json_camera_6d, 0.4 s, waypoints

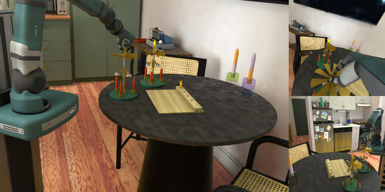R -97 -228 1420, -17 69 70, 92 -14 36, 4, tips 15 33 124, 16 59 126, 7 45 63. Base. Camera 1296, 5 -93 -36
{"arm": {"position": [-0.097, -0.228, 1.420], "rotation": [-0.346, -0.708, 0.615, 0.922, -0.137, 0.362], "gripper": 0.004, "thumb": [0.015, 0.033, 0.124], "index": [0.016, 0.059, 0.126], "middle": [0.007, 0.045, 0.063]}, "base": [0.000, 0.000, 0.000]}

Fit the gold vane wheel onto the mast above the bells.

{"arm": {"position": [-0.097, -0.225, 1.421], "rotation": [-0.347, -0.709, 0.614, 0.922, -0.137, 0.362], "gripper": 0.000, "thumb": [0.016, 0.046, 0.121], "index": [0.018, 0.047, 0.122], "middle": [0.007, 0.045, 0.063]}, "base": [0.000, 0.000, 0.000]}
